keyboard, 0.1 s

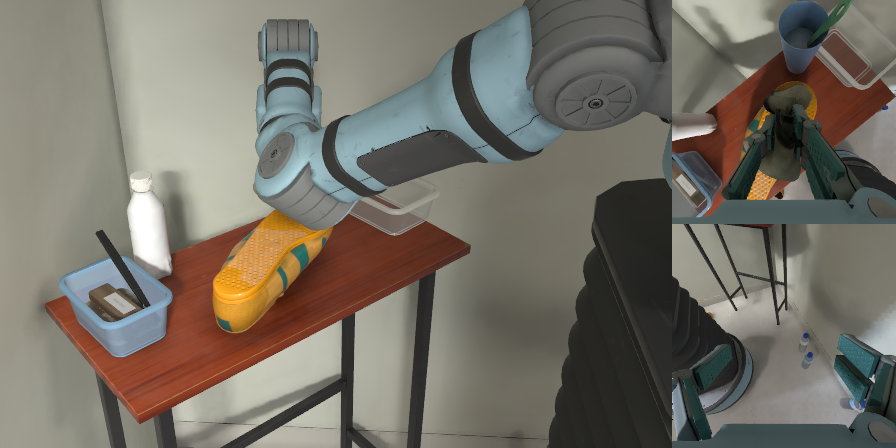R 728 632 854, -71 63 33, 45 4 89, 120. L -64 489 975, -3 92 40, 100 3 2, 20. Camera 660, 0 51 86, 100 0 0

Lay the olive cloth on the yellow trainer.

L> a2 f3 s2 e3 x1
